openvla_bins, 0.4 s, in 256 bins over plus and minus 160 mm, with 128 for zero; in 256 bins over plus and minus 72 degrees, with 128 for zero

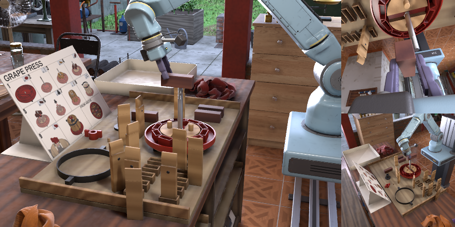R -15 -116 1250, 36 90 25, 29 -36 89, 27. Base. Camera 621, 0 -93 -37

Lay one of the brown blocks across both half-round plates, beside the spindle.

129 168 142 128 128 128 0 128 128 128
